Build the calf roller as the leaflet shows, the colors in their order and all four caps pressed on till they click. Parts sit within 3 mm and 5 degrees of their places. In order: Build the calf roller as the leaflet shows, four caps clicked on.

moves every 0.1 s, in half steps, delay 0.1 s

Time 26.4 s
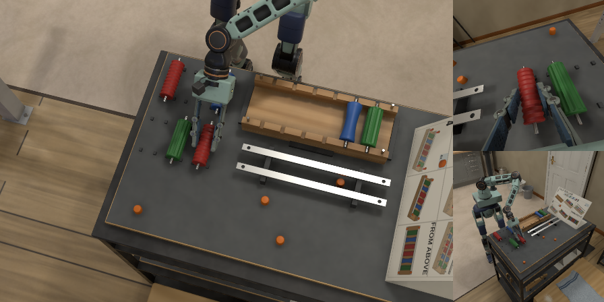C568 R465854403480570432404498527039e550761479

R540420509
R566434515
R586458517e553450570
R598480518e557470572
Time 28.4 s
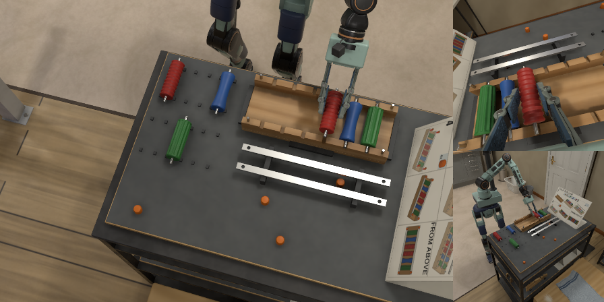C568 R548844419480570431404499527039e579737532

hold
hold
R499500502500502500500
R502504501
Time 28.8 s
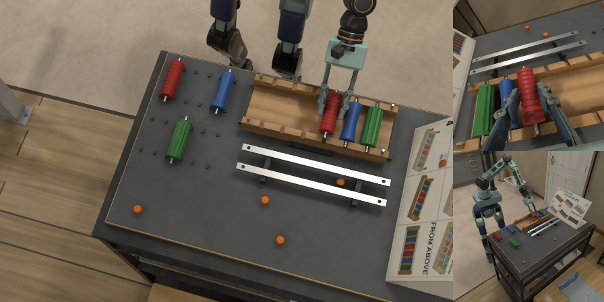C568 R548844419480570431404499527039e580737531

R503506500
R500508500
R500510500
R500510500
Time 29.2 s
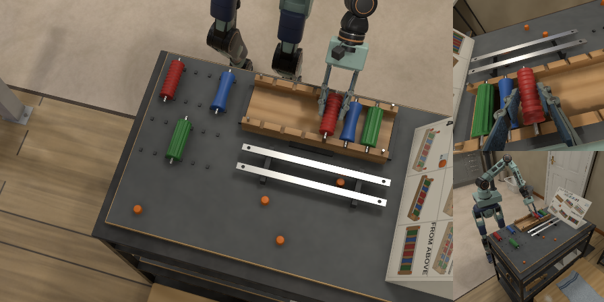C568 R548846419479570432404499528039e580739531

R500510500
R500510500
R500510500
R500510500
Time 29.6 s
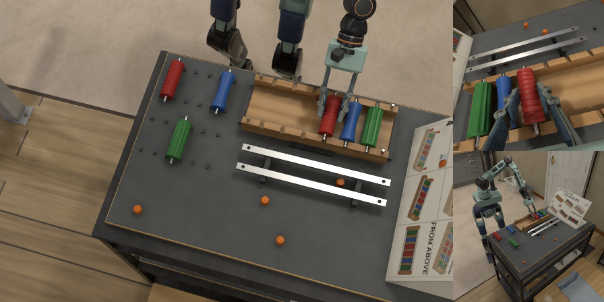C568 R548848419479570432404499528039e582742531

R500510500
R500508500
R500506500
hold
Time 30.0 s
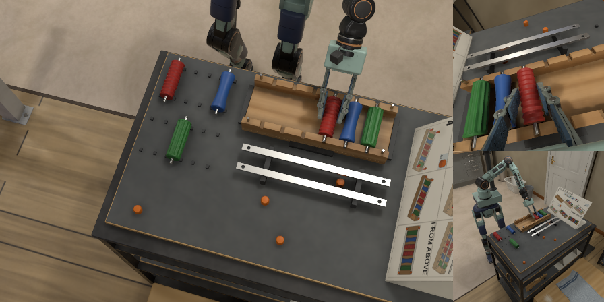C568 R548850419480570431404499528039e583744531

hold
R502500501500502500510
R502500501500502500507
hold
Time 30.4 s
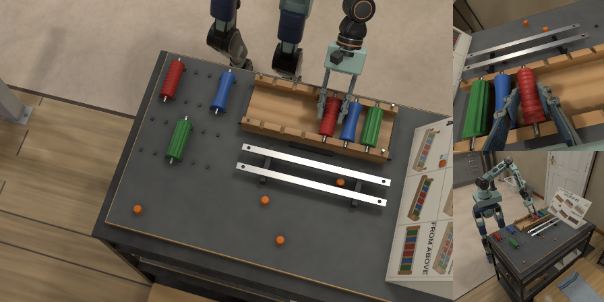C568 R548851419479570431404499528040e583745531

R497500500500500500500
R497496500
R500480500
R500460500
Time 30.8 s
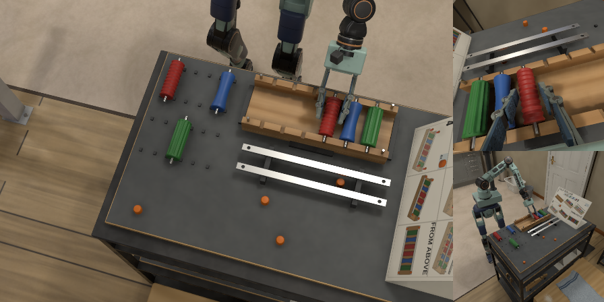C568 R548850419479570431404499528046e583744531

R493442503
R480436508
R451458517
R427482524502500501503
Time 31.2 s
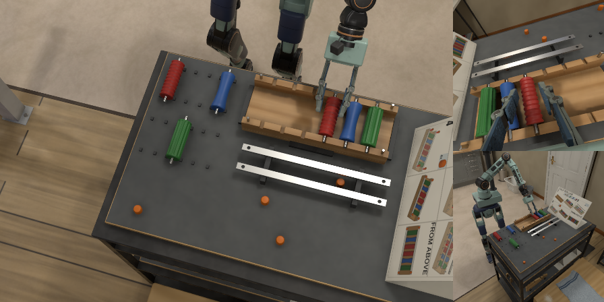C568 R546839420479570431404499528046e577732533

R409496528
R399500531501500498500
R395500533
R395502533502500501503e513534472
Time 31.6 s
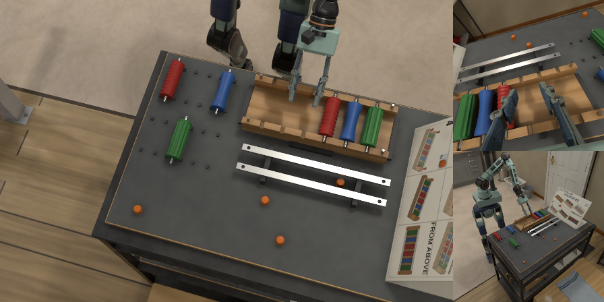C568 R527836426480570432404499528049e578734534

R398502533502502501500e506534460
R396502532e498530444
R399502529e487526432
R394502528503500500504e474526415
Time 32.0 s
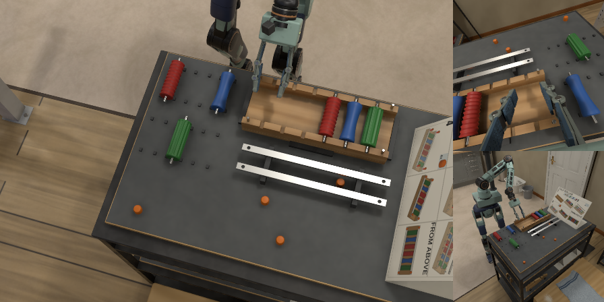C568 R505837434480571433404499528052e579741525

R394500521
R395500516
R396502522e436518400
R397502527501500498503e426520401
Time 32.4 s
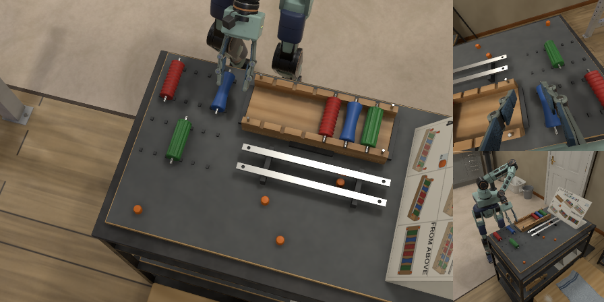C568 R481837439480572433404499527056e570745504

R398500533e415518405
R399500539e405516413
R403500544502502501500e400514426
R409506545502502501503e399514435
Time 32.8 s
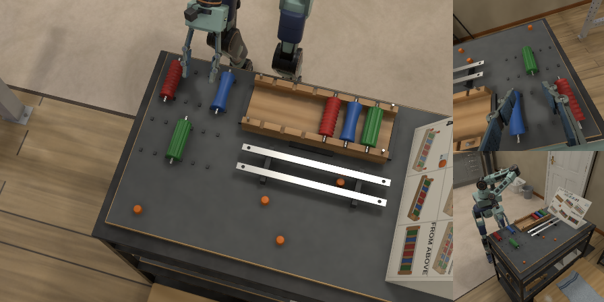C568 R459837446481573434404499527059e552750484

R425520537e405528444
R444534524e425536457
R470540511e455534473
R490534503e480528486
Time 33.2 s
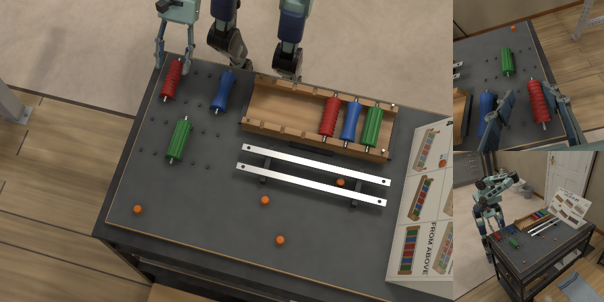C568 R442841454480573435404499528062e531755471

R500518500
R502506501
hold
hold
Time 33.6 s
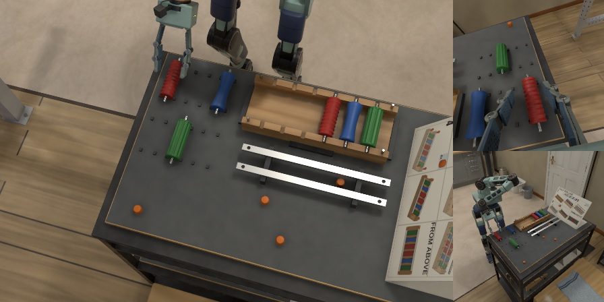C568 R441846455480573435404498528062e529759470

R498520499
R497542500503500500500
R497552500e485540490
R497548500e490544490
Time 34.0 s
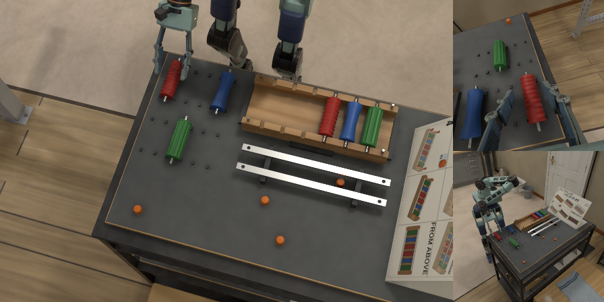C568 R440851455480574435404498528062e527761468

R499530502e492524494
Re496504499
R502500501
R500500500500500500460
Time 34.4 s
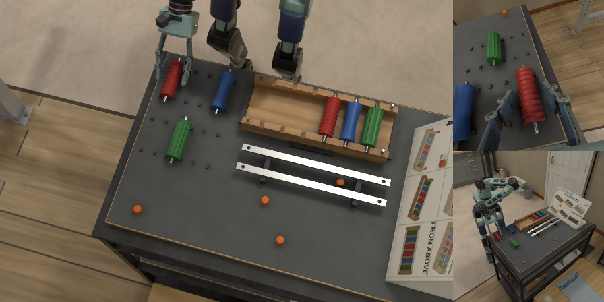C568 R440857455480574435404498528062e526767467

R500500500500498500460
R500500500500500500460
R500500500500500500468
hold
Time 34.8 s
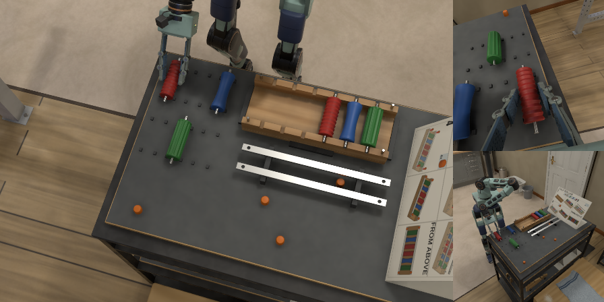C568 R440857455480574435404498528039e525767467

hold
hold
hold
R500482500
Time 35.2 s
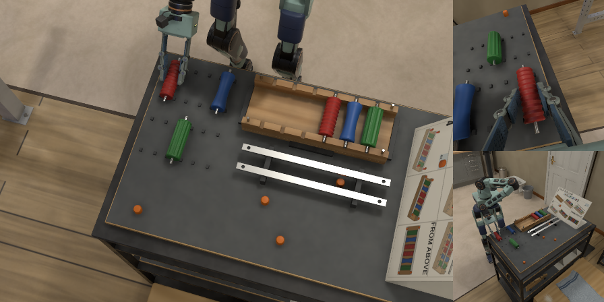C568 R440857455480574435404498527039e525767467

R503464500e511474508
R512442496e530456516
R527430490e548442529
R554440479e576444545
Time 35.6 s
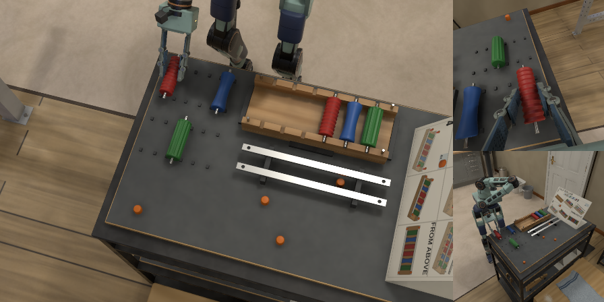C568 R441850455480574436404498527039e528761469

R577462471e599456558
R588480462e606468568
R593488458e602472577
R595490462e590474584
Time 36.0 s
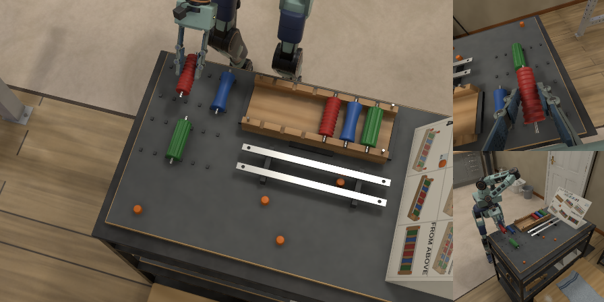C568 R456841448480574435404498527039e549751481

R599492468e583472591
R600492473e575474595
R601492476e565474598
R601490476e551472598
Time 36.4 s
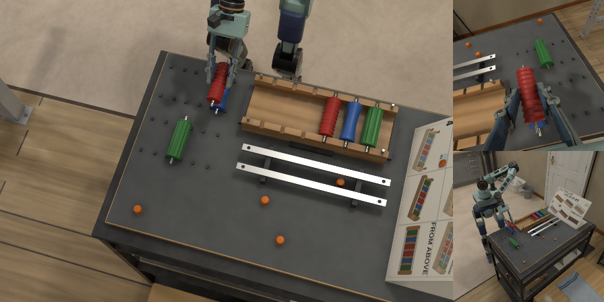C568 R478839441480574435404498528039e567745501

R599490475e535470589
R600492470e522468579
R601492469e512466570
R599490468e499464556
